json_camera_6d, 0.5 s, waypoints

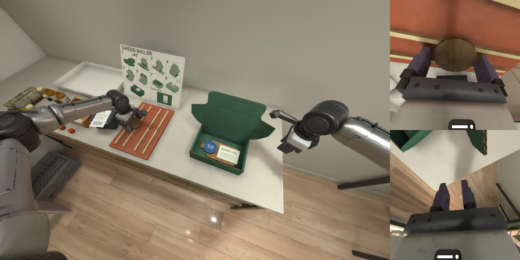R 343 59 492, 0 53 85, 63 -66 41, 28. L -355 -48 744, 0 53 85, -31 81 -50, 94. Base. Head 18 58. Camera 1470, 0 -53 -85
{"right": {"position": [0.343, 0.059, 0.492], "rotation": [-0.780, -0.532, 0.329, 0.626, -0.661, 0.414], "gripper": 0.028}, "left": {"position": [-0.355, -0.048, 0.744], "rotation": [0.949, 0.267, -0.166, -0.314, 0.806, -0.501], "gripper": 0.094}, "base": [0.000, 0.000, 0.000], "head": [0.315, 1.012]}

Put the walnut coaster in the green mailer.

{"right": {"position": [0.343, 0.059, 0.492], "rotation": [-0.780, -0.533, 0.329, 0.626, -0.661, 0.414], "gripper": 0.028}, "left": {"position": [-0.355, -0.045, 0.748], "rotation": [0.949, 0.267, -0.166, -0.315, 0.807, -0.500], "gripper": 0.087}, "base": [0.000, 0.000, 0.000], "head": [0.315, 1.012]}
